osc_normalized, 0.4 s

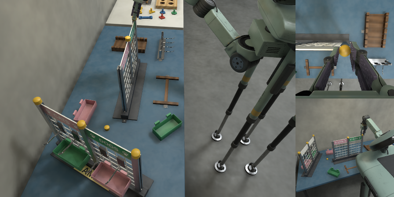R 835 -195 373, 26 0 -97, 1 -100 0, 26. Base. Camera 627 915 931, 8 -66 -75, -99 -12 0

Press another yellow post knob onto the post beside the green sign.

[0.000, 0.000, -0.009, 0.000, 0.000, 0.000, 0.26, 0.000, 0.000, 0.000]
